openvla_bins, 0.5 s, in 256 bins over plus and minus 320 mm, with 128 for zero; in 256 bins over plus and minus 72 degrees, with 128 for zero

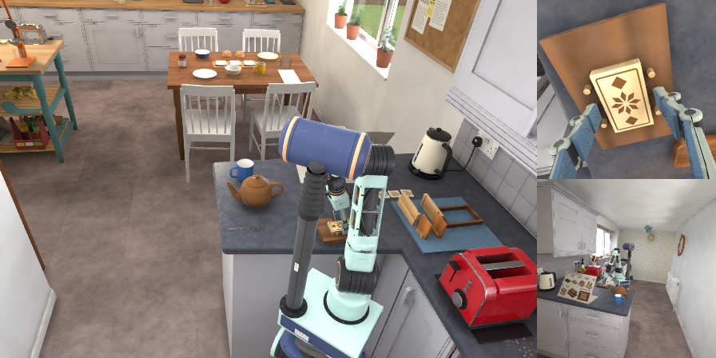R 298 179 1583, 21 75 63, -22 -59 78, 74. Base. Camera 2020, 7 -80 -59

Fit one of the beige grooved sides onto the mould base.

133 116 121 129 120 124 112 128 128 128
